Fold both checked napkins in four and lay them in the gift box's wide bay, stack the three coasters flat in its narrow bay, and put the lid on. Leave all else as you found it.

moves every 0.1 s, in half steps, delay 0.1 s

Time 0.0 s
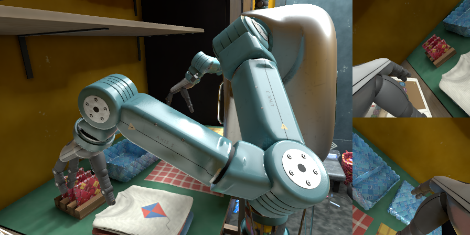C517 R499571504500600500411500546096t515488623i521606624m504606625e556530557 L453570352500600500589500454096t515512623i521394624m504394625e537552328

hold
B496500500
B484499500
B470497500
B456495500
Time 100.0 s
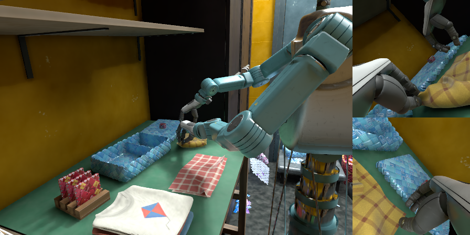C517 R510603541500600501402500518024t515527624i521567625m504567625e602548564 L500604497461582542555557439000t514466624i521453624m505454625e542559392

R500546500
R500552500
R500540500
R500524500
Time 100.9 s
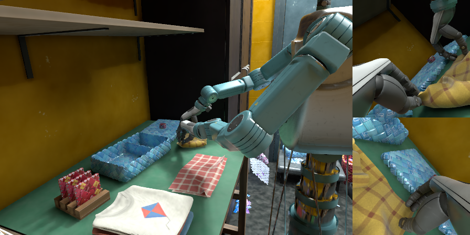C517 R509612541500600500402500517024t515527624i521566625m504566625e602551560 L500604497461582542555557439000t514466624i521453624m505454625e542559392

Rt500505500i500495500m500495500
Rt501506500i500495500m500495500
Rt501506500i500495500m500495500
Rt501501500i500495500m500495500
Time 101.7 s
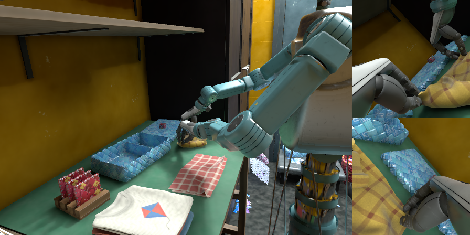C517 R509612541500600500402499517007t515531625i521553626m504553626e602551560 L500604497461582542555557439000t514466624i521453624m505454625e542559392

Ri500494499m500494500
Rt500505499i500497499m500499499
Rt501510498i500495498m500498498
Rt501513497i500495498m500498498
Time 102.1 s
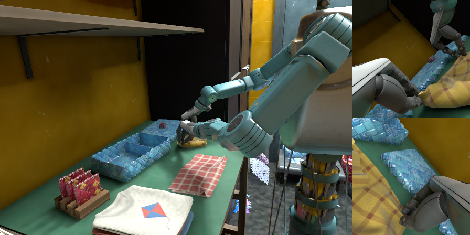C517 R509612541500600500402499517000t515532624i521546624m504549625e602551560 L500604497461582542555557439000t514466624i521453624m505454625e542559392

Rt501512497
Ri499496498m500498499
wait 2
R502506502500500500500
R502500502
R502492502
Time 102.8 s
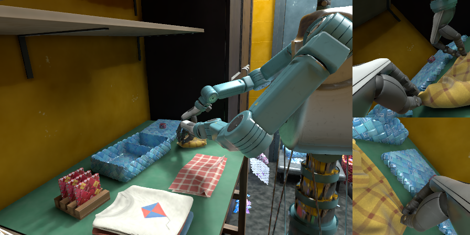C517 R509612541500600500401500517000t514533624i520546624m504547624e602551560 L500604497461582542555557439000t514466624i521453624m505454625e542559392

R502484502
R500482502m500499500
Rt502511497
hold
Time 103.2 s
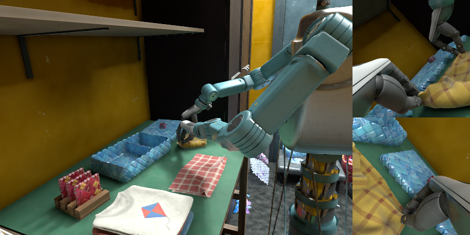C517 R510610541500600500402499517000t514534624i520546624m504547624e602551562 L500604497461582542555557439000t514466624i521453624m505454625e542559392

Rt502512497m500499500
hold
Ri500495498
hold
Rm500499500
hold
hold
Rt502512497
hold
hold
Rm500498499
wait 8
R512472500500500502500 L500498502
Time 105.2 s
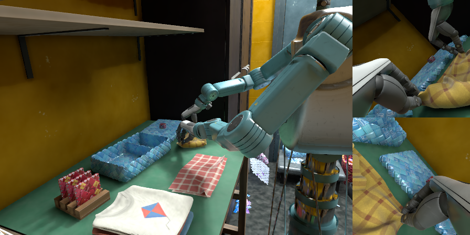C517 R510610541500600500402500517000t514535625i521546624m504546624e602551561 L500604497461582542555557439000t514466624i521453624m505454625e542559392

R524444502500500504500 L500494504
R538428507502500506500 L500490506
R548426505502500506500e543476547 L500488508498498498500
R560432503500498506500e551472549 L500488510496496496500e484488514
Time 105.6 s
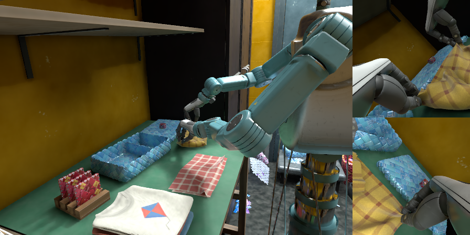C517 R515598542496600501402496517000t514535625i521546624m504546624e609547569 L500602497461582542555557439000t514466624i521453624m505454625e541558392

R572442503500494504500 L500488512496492496500e484486518
R580450503500494502500 L500486514494490496500e488488522
R584458503500494502500 L500486514492490494500e490492522
R586470501500494502500 L500486514492490492500e490492524
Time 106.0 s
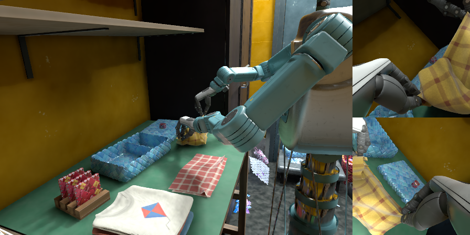C517 R531586543492600501401492514000t514535625i521546624m504546624e623541578 L500600500462585537561553441000t514466624i521453624m505454625e538556397

R590486499500492500500 L500488516494490492500
R592504497500490500500 L502492516492490492500
R590516495500490500500 L500492516492490492500
R578520495498490498500 L502494514494492494500
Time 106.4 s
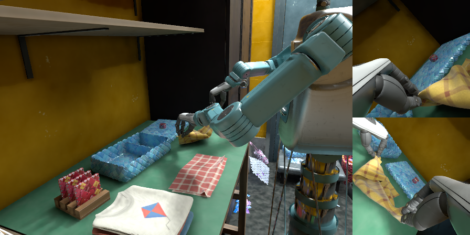C517 R550584543491600501401491508000t514535625i521546624m504546624e640534584 L500598503465589530568546443000t514466624i521453624m505454625e536554403

R560518497498492498500 L502496512496492496500
R534512498
R514504498 L500498502498498498500
hold
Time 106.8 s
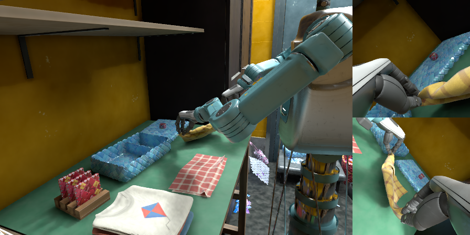C517 R560587542491600500400491504000t514535625i521546624m504546624e647530585 L500597505466591526572542445000t514466624i521453624m505454625e536554405

hold
hold
hold
hold
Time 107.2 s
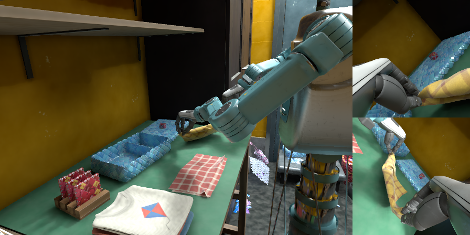C517 R560587542491600500400491504000t514535625i521546624m504546624e647530585 L500597505467591525572542445000t514466624i521453624m505454625e536554406

L498502500
hold
hold
hold
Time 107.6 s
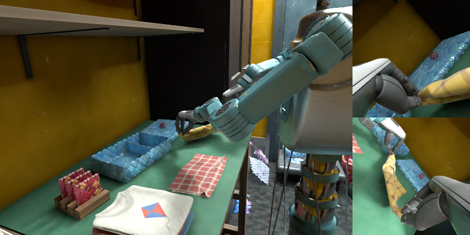C517 R560587542491600500400491504000t514535625i521546624m504546624e647530585 L500597505467591525572542445000t514466624i521453624m505454625e536554406

R514520496500500504500 L500504500
R528538490502500506500 L498510498
R536550488502498508500 L498514498
R536554486500498508500 L498516498
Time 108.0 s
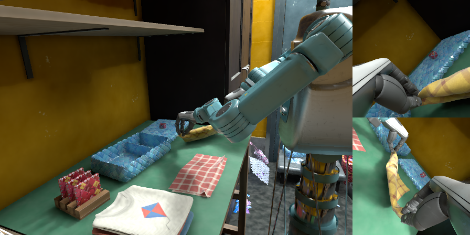C517 R565593540488599501401488503000t514535625i521546624m504546624e651531584 L500599504467591525572542445000t514466624i521453624m505454625e537555406

R530558488500500506500 L500516498
R524556488500502504500 L500516496
R520550490500500504500 L498516496
R518542492 L498514496
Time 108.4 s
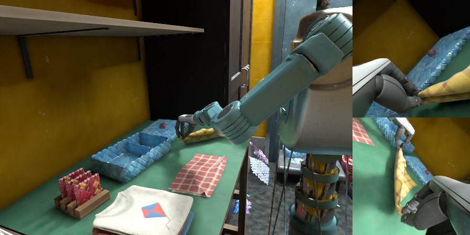C517 R570605538484599500401484504000t514535625i521546624m504546624e655536581 L500602504467591525572542445000t514466624i521453624m505454625e538556405

R510526496500500502500
R504510498
hold
hold
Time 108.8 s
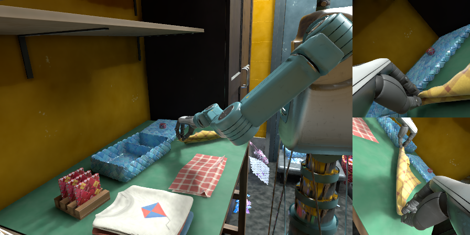C517 R571608537483598500402483504000t514535625i521547624m504546624e656537580 L500603504467591525572542445000t514466624i521453624m505454625e538556405

L498500500
Rt502507498i499500500m500504501
Rt501499499i500514503m500513501
Rt501493500i500517501m500520502
Rt501491500i500512499m500515500
Ri500512498m500509500
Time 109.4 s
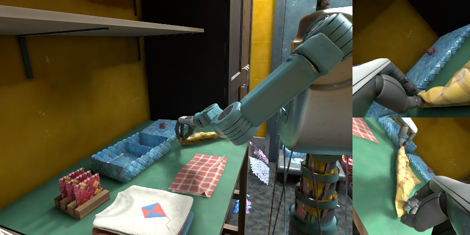C517 R572608537483599500402483504016t515530624i521560626m504563626e656537580 L499603504467591525572542445000t514466624i521453624m505454625e538556405

Rt500497500i500507499
hold
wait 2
R502500500
R508496504
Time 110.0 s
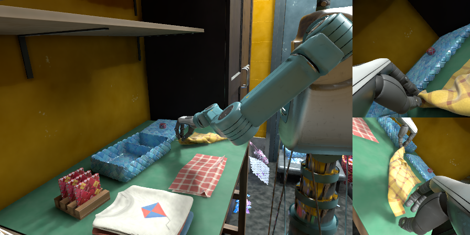C517 R571608537483599500402483504024t515527624i521567625m504566625e656537580 L499603504467591525572542445000t514466624i521453624m505454625e538556405

R514488506
R512472508500502498500
R502456508500504496500
R482442510500506494500
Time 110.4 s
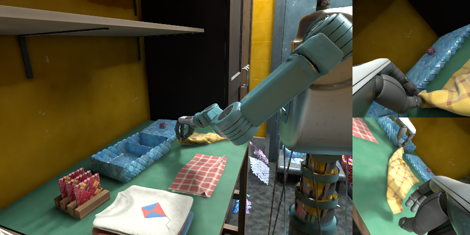C517 R574604539484599501401484505024t515527624i521567625m504566625e657532582 L500603504467591525572542445000t514466624i521453624m505454625e538556405

R460438511500510494500
R432456513498512492500e446520503
R408478513498514492500
R396490513498514492500
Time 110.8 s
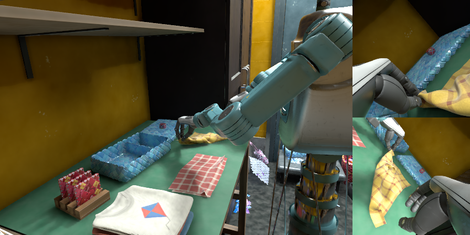C517 R563594541489599501401489512024t515527624i521567625m504566625e647536582 L500603504467591525572542445000t514466624i521453624m505454625e538556405

R396494513498514492500
R396504511500514494500
R398516505500516494500
R404532499498516494500e409536459
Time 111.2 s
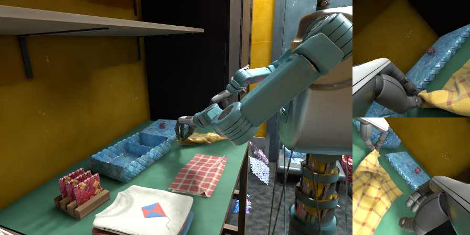C517 R541594543495600501403495522024t515527624i521567625m504566625e627546576 L500603504467591525572542445000t514466624i521453624m505454625e538556405

R414542493498514494500
R432542493500510496500
R452534493502508498500
R476520498
